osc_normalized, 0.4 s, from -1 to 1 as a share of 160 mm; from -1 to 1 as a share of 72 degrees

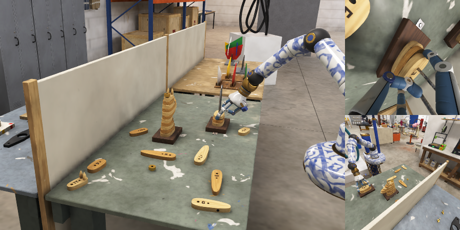R 578 -360 59, 53 2 -85, 85 2 53, 83, tips 0 28 100, 54 27 152, -54 26 152. Base. Camera 406 1185 627, 26 -90 -35, -96 -28 3

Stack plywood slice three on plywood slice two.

[0.000, 0.000, 0.000, 0.000, 0.000, 0.000, -0.33, 0.000, -0.003, -0.007, 0.155, 0.054, -0.012, -0.164, 0.056, -0.014, 0.000, 0.000, 0.000]
